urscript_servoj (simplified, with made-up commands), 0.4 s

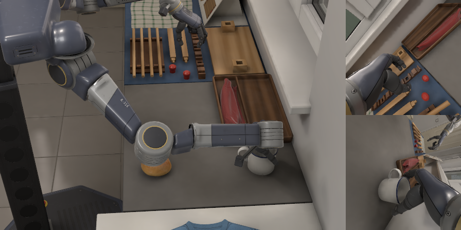R joints 56 69 -74 44 110 -80 -131, 585 -372 73, 49 10 -87, -20 98 0, 96, tips 15 -12 123, 24 105 124, 7 106 125, -10 40 66, -21 39 60. L joints 47 62 -71 91 55 -71 9, 565 177 134, 0 1 -100, -90 44 0, 49, tips 15 -15 124, 24 -79 125, 6 -79 125, -10 -40 66, -21 -39 60. Torso joints 531. Base. Camera -55 -1379 1155, 26 73 -63, 94 -34 0
right: servoj([0.9712, 1.1974, -1.2883, 0.7763, 1.9220, -1.4029, -2.2808])
right: rq_move(0)
right: set_thumb([0.015, -0.012, 0.123])
right: set_index([0.024, 0.105, 0.124])
right: set_middle([0.007, 0.106, 0.125])
right: set_ring([-0.010, 0.040, 0.066])
right: set_little([-0.021, 0.039, 0.060])
left: servoj([0.8249, 1.0750, -1.2338, 1.5950, 0.9566, -1.2389, 0.1497])
left: rq_move(124)
left: set_thumb([0.015, -0.015, 0.124])
left: set_index([0.024, -0.079, 0.125])
left: set_middle([0.006, -0.079, 0.125])
left: set_ring([-0.010, -0.040, 0.066])
left: set_little([-0.021, -0.039, 0.060])
set_torso([0.531])
set_base([0.000, 0.000, 0.0000])

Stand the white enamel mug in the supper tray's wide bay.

right: servoj([0.9612, 1.1781, -1.2855, 0.7509, 1.9119, -1.3953, -2.3069])
right: set_index([0.024, 0.106, 0.124])
right: set_middle([0.006, 0.107, 0.125])
right: set_little([-0.021, 0.039, 0.059])
left: rq_move(123)
left: set_middle([0.006, -0.080, 0.125])
set_base([0.000, 0.000, 0.0001])
